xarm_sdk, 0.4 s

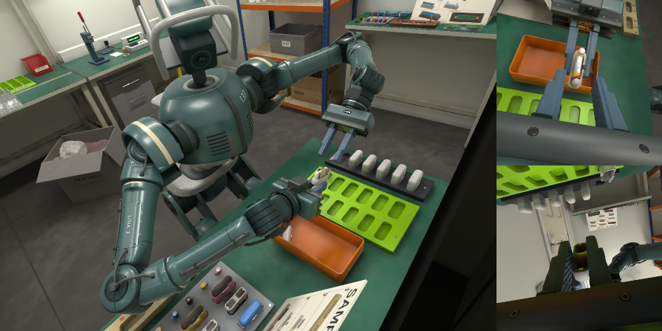R 395 9 138, 0 95 -33, -100 0 -1, 17. L 394 65 194, 1 -83 -55, -100 0 -2, 31. Base. Camera 667 -430 643, -59 50 -63, 73 67 -15
right.set_servo_cartesian([395.2, 8.9, 138.2, -178.0, 71.0, -88.0])
right.set_gripper_position(134)
left.set_servo_cartesian([393.9, 65.2, 193.7, -178.3, -56.6, -91.6])
left.set_gripper_position(240)
base.move(0.0, 0.0, 0.0)

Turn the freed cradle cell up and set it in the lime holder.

right.set_gripper_position(0)
left.set_servo_cartesian([394.3, 44.6, 169.2, -178.1, -57.5, -91.7])
left.set_gripper_position(198)
base.move(-0.1, 0.2, 0.0)
